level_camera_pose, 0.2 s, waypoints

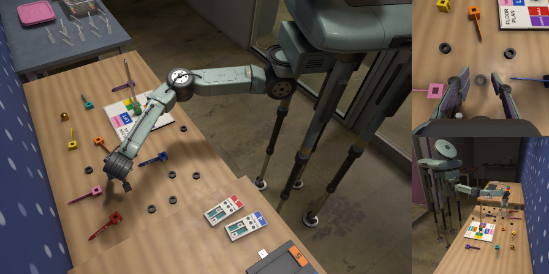R -332 894 600, -29 82 49, 86 0 51, 45. Base. Camera 944, 0 76 65, 100 0 0
R417723400471582549586500551045 B500500500

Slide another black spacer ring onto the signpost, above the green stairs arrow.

R417723400471582549586500552045
